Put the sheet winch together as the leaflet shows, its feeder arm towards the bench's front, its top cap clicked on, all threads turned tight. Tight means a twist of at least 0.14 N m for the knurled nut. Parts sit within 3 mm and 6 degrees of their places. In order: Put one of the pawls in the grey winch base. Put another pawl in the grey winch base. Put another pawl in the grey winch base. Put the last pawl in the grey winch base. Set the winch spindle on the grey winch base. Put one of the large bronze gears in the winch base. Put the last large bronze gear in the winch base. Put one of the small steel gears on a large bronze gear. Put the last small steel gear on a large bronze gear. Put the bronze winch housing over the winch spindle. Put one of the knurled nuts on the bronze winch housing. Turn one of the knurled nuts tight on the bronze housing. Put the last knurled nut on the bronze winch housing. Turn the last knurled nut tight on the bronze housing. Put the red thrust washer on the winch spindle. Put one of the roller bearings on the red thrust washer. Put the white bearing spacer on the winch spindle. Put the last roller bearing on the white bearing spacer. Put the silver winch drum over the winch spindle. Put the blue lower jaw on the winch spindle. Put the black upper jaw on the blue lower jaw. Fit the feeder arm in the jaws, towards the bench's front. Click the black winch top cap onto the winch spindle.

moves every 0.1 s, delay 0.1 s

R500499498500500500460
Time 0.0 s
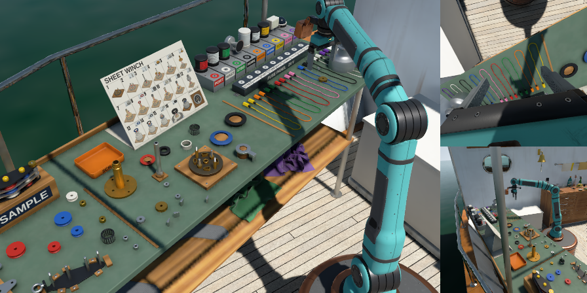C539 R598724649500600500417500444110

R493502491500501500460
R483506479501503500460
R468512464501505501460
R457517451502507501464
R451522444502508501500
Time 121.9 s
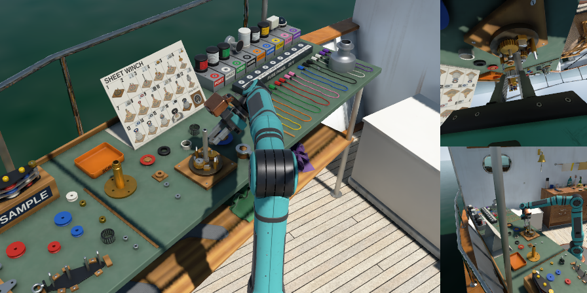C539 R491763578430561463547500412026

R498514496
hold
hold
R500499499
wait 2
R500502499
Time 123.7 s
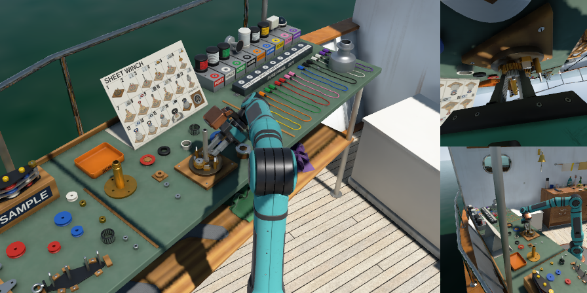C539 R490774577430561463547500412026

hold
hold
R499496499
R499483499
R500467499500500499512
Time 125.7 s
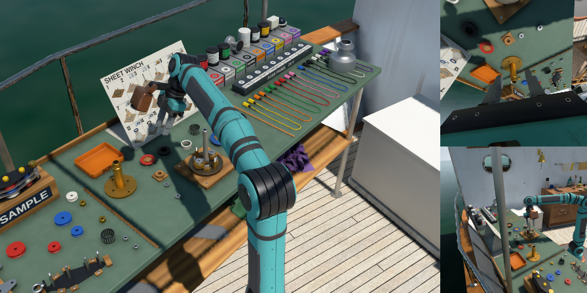C539 R447736561466592481547500412047

R440501476508500485500
R441504476508500485500
R442510477508500485500
R448522478508500487500
R455534481507500488500
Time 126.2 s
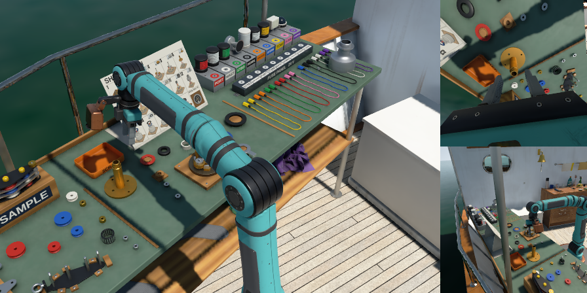C539 R420739551489599494547499411047

R471539487505500491500
R484537493503500495500
R496524497502500498500
R500511499
hold
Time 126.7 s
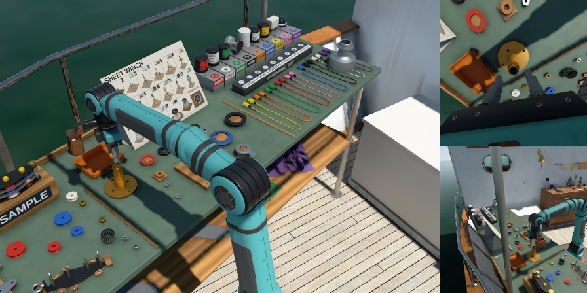C539 R409754547500600500546500411047

hold
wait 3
R502499500
R503499501
hold
hold
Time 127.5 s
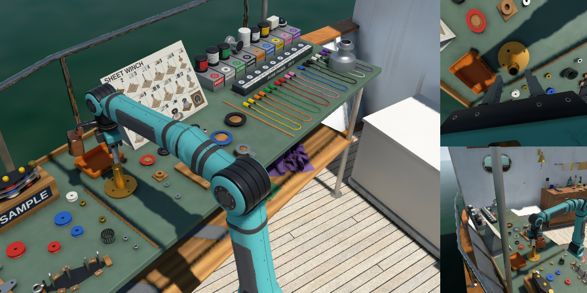C539 R410754547500600500546500411047

hold
R502509499
R502518500
R502526500
R501527500
R501526499
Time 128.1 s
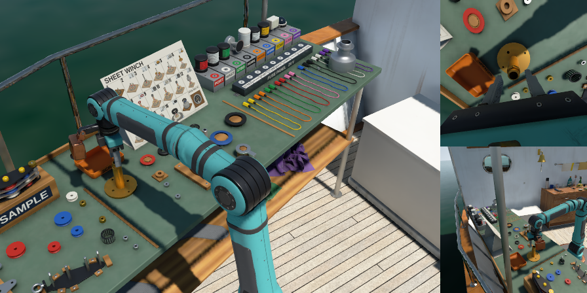C539 R410759547500600500546500411047

R501523499
R501514499
R501506500
hold
R501499500500500500460
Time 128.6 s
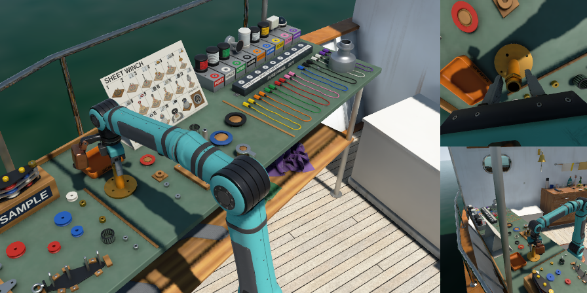C539 R410768547500600500546500411047

R501499499500500500460
R501498499500500500460
R501498499500500500490
R501498499500500500490
R501498499500500500490
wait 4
R502483500
R504467500
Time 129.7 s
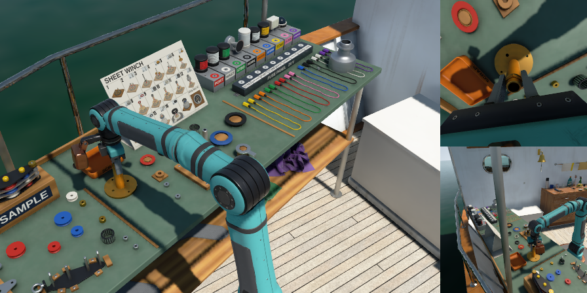C539 R410768547500600500546500411032

R509446502
R515433504
R523431508
R531436510
R540444513
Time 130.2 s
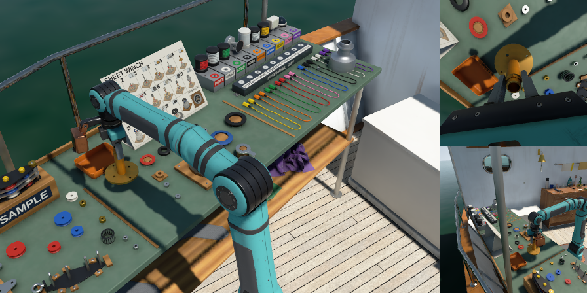C539 R414749549501600499546499411032

R547451515
R552458517
R556464518
R559470519
R561474519
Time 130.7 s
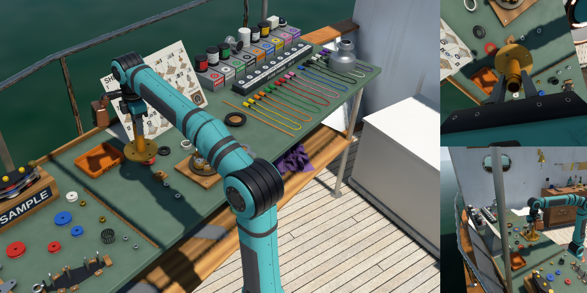C539 R434730555501600500547499412032

R562478520
R563480520
R563481520500501500500
R562482520
R562482519
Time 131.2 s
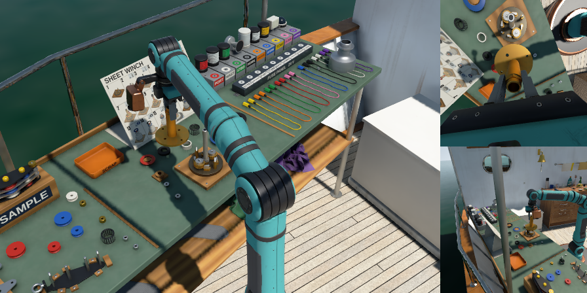C539 R461722564500600500546500411032

R559484519
R549492515
R534501510
R518504505
R507501501
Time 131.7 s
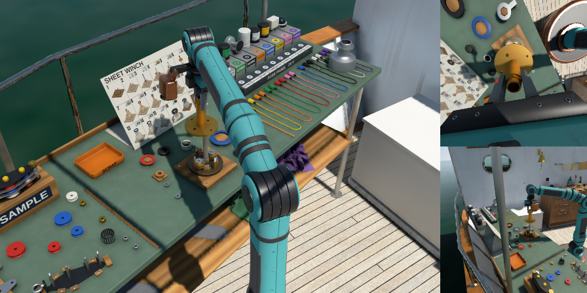C539 R484719571500600500546499411032

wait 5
R500496498
hold
hold
hold
R499499498
R499504499
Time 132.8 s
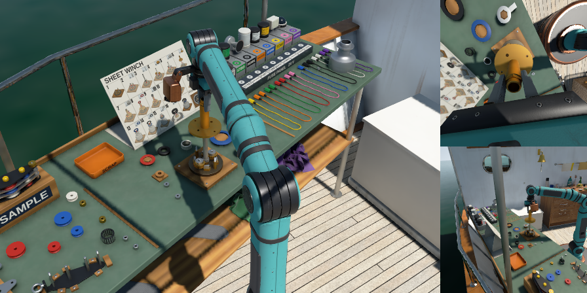C539 R486720572500600500546499411032

R500509499
R500512499
R500521498
R500531498
R500540498
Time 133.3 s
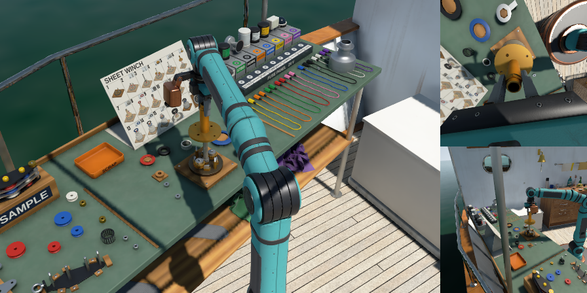C539 R486726572500600500546500411032

R501542498
R500537498
R500529498
R500520498
R500515498
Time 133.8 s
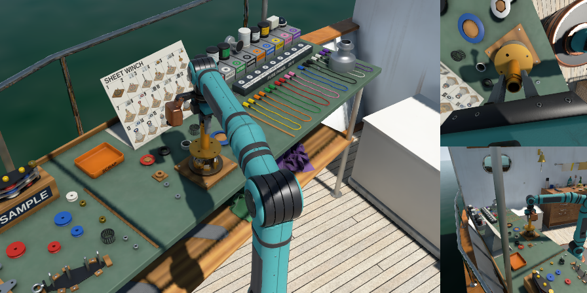C539 R486745572500600500546500411032

R500511498
R500510499
hold
R500499499
hold
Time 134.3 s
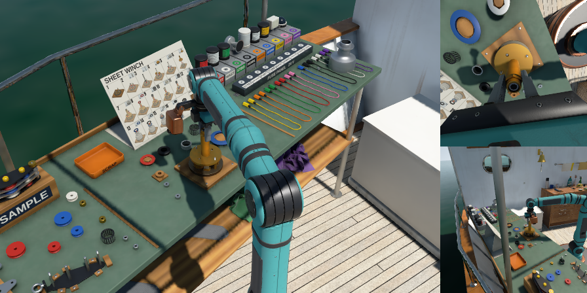C539 R486753572500600500546500411032

hold
R500499499500499500511
hold
hold
R500500499
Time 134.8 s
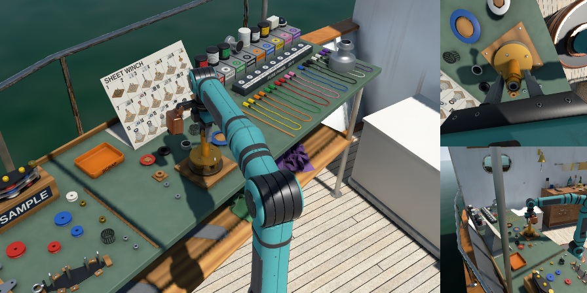C539 R486752571500600500547500411043

R500491499
R501476498
R500457498
R499443497500501500500
R490444489499502501492
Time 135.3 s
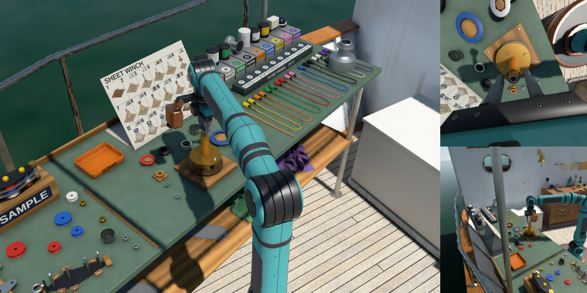C539 R486743571500600500547500411043

R475457474498504503500
R461474459498505505500
R453486451498505505500
R451492449498505506500
R450495449497505506500
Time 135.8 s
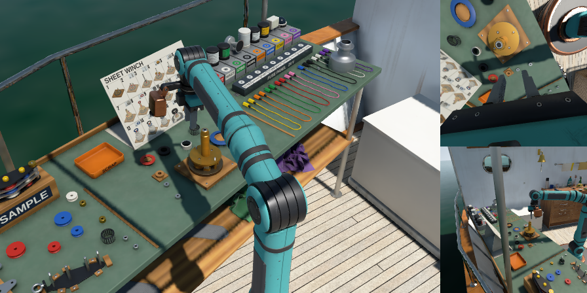C539 R472729558495600498541500409035

R454495452497505506500
R461496459497505505500
R473497471
R485499484499502502500
R495499494
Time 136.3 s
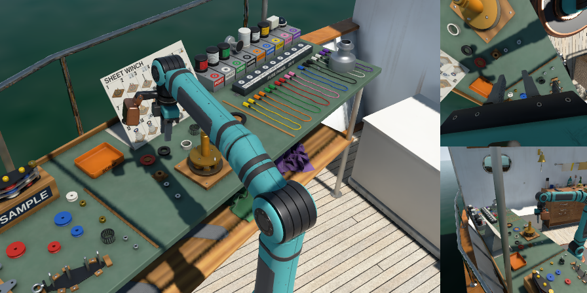C539 R455727541489599495535499406035

hold
hold
hold
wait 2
B501497500
B503490500
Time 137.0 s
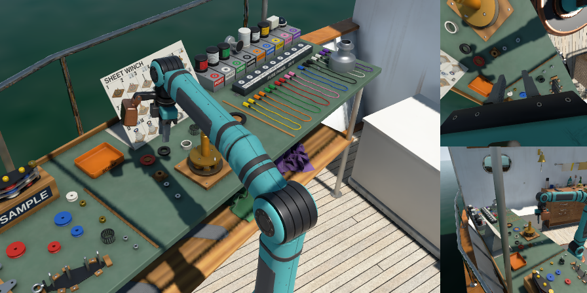C539 R454727540488599495535499406035

B505480500
B507471500
B509463500
B510457500
B512450500
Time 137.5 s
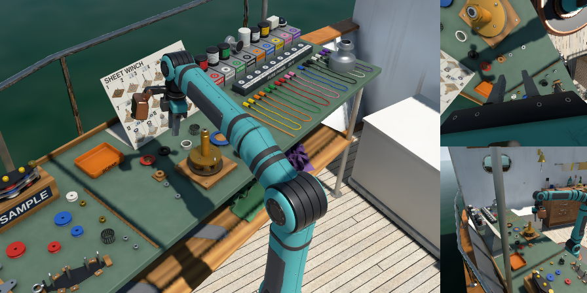C539 R462727550488599495535499406035

B514444500
B516438500
B516433500
B517429500
B518427500
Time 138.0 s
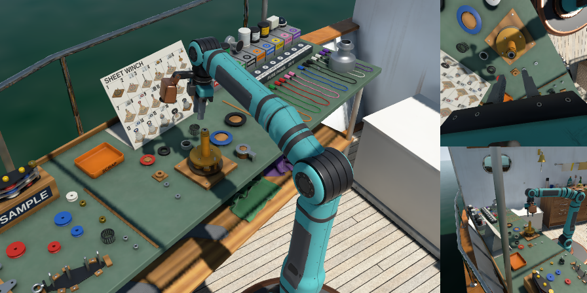C539 R483727573488599495535499406035

B519425500
B518425500
B518425500
B518426500
B518428500
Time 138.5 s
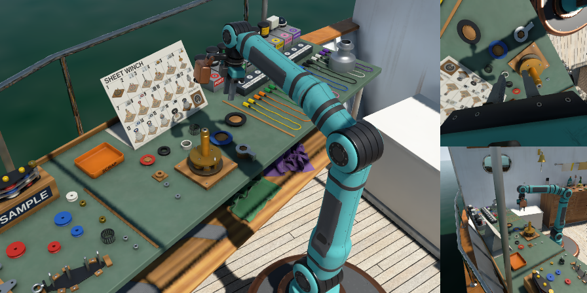C539 R509727601488599495535499406035

B517431500
B516436499
B515441500
B513446500
B511453500
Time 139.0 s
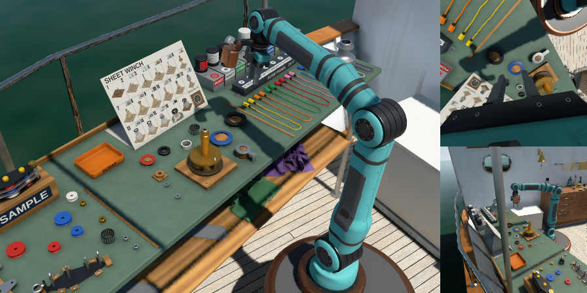C539 R531727626488599495535499406035

B509460499
B508468500
B506476500
B504484500
hold
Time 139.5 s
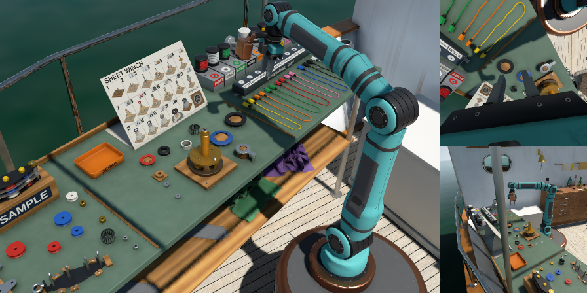C539 R544727639488599495534499406035

hold
hold
hold
hold
R489501488500501501500
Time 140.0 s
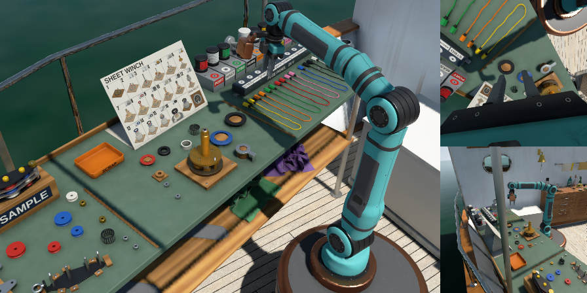C539 R544727639488599495534499406035

R477503476499503503500
R464505462499504504500
R459506457498505505500
R455507454498505506500
R453507453498505506500
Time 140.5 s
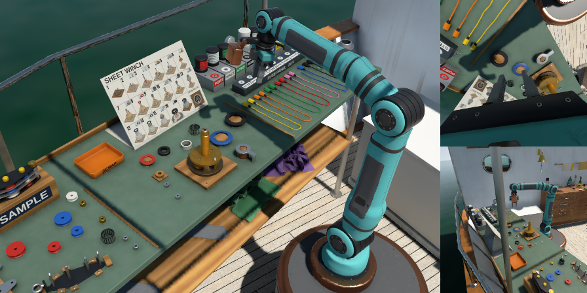C539 R531729627483598494530500405035

R453507453498505506500
R453507452498505506500
R454507453498505507500
R454507453499505507500
R454506453499505507500
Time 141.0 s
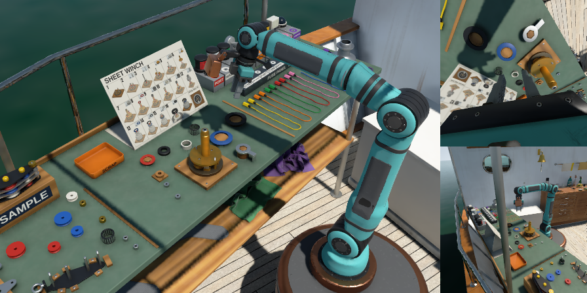C539 R512732609475597494523500403035

R454507453499505506500
R454507453498505506500
R453507454498505506500
R453507454498506507500
R454507454499506507500
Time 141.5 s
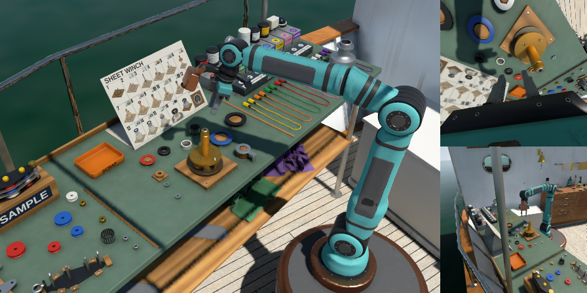C539 R489736587466594495514500401035

R455507453499505507500
R454506453499505506500
R453507454499505506500
R453507454500505506500
R454508455500505507500
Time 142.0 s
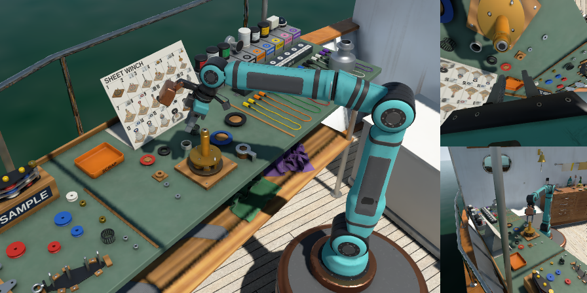C539 R468740568458590498506500400035

R456512456500505507500
R461523460499505506500
R467536467499504505500
R479549479500503504500
R490557490500502503500
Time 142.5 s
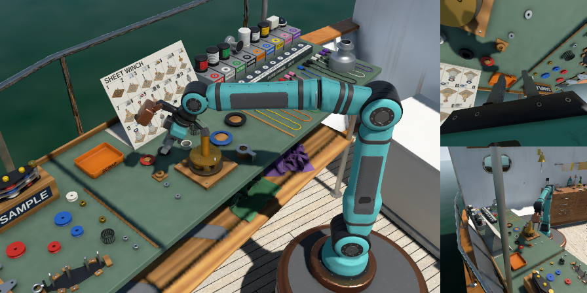C539 R450750550450587501498500400035

R499561497500501503500
R502560500500501502500
R502553500500501502500
R501542500
R501525500
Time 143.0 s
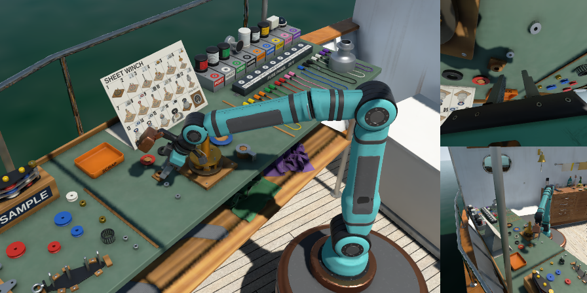C539 R449776549447585502496500400035

hold
hold
hold
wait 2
R502498501
hold
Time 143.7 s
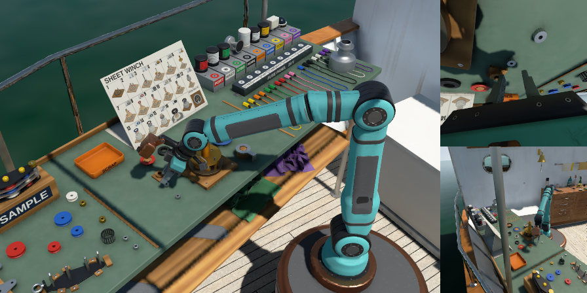C539 R449780549447585502496500400035

hold
hold
R504507499
R505514499
R506520499
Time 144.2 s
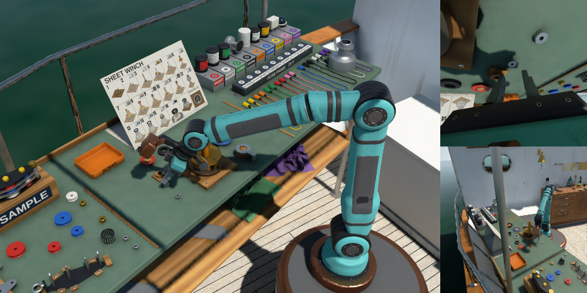C539 R449782549447585502496500400035

R503518499
R502511499
R501504499
hold
R502499500500500500465
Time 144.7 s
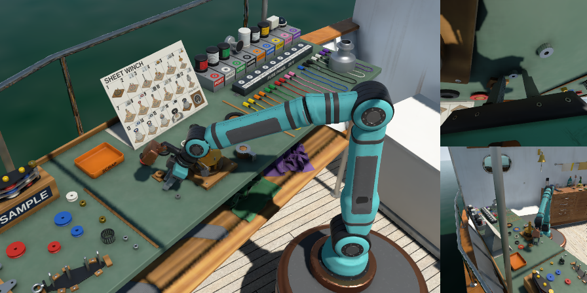C539 R450788549447585502496500400035

hold
hold
R501498500
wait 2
R501482500
R502465500500498500500
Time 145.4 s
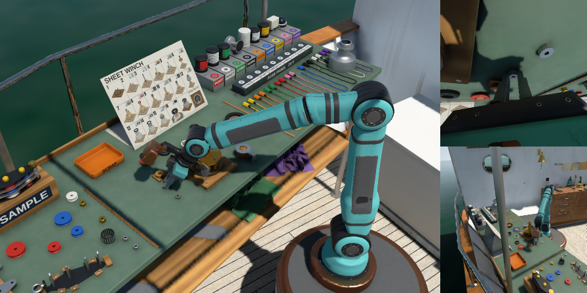C539 R450788549447585502496500400017

R503445500500496501500
R505436500500495501500
R507431501500494500500
R511430502500493500500
R516433504500490500500
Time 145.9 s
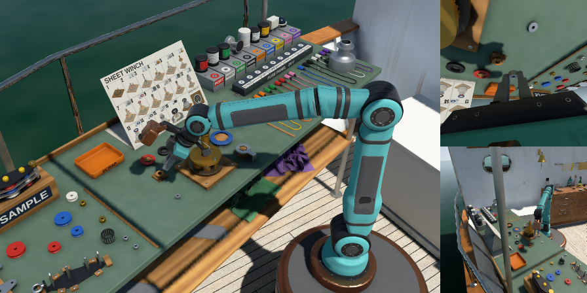C539 R452763549447585499503500400017

R522435506500488500500
R532440509500485500500
R540449512500482500500
R549464515499480500500
R554479516499478500500
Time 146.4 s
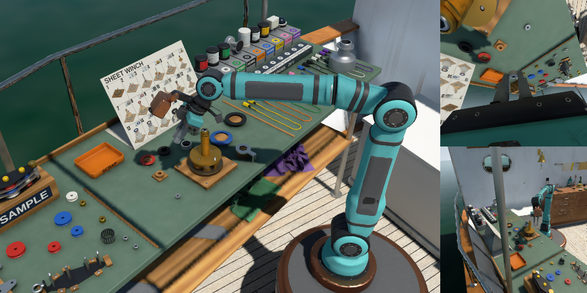C539 R464738553449585488524501403017

R557492517500477500500
R558501517500477500500
R555515517500478499500
R550529516500479499500
R534547511500484499500
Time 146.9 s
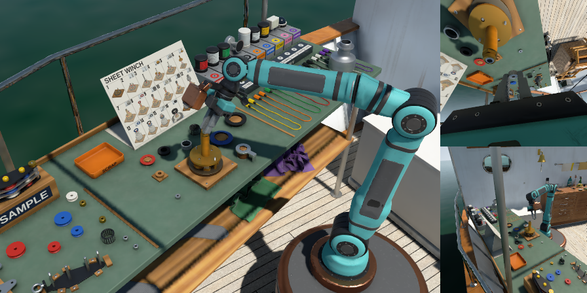C539 R488737560455584471556500417017

R519558505500490499500
R506558501500495499500
R502547499500497499500
R502527500
R502512500
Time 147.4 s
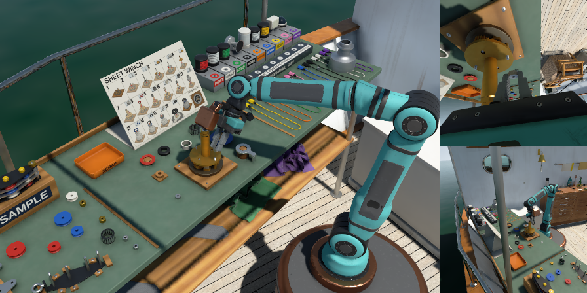C539 R495759562460585464566500425017

hold
R501499499
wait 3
R499504502
R498509504
R497514504
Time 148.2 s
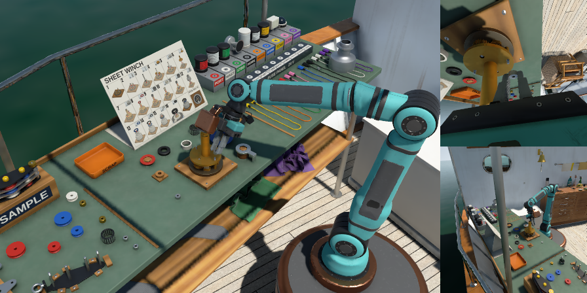C539 R495761562460585465566500425017

R498513503
R500508501
hold
hold
hold
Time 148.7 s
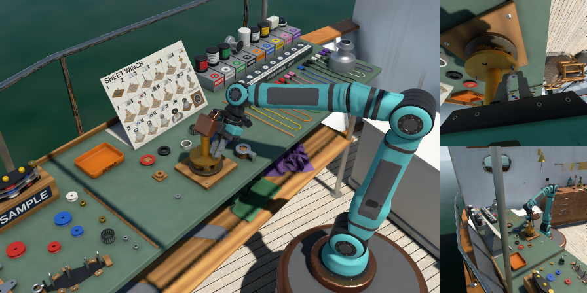C539 R494766563460585465566500425017

R501502500
R502505500
R502508501
R502507500
R501505500
hold
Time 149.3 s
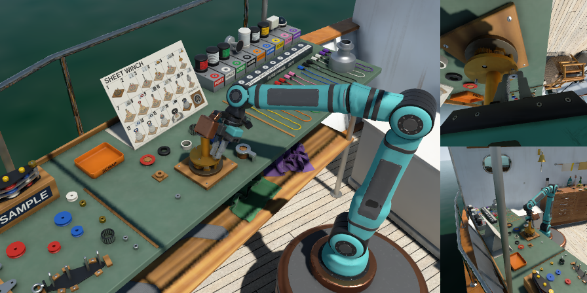C539 R494768564460584464566500425017

hold
hold
R501499500501500500500
R501499500501501500500
R501499500501509500500
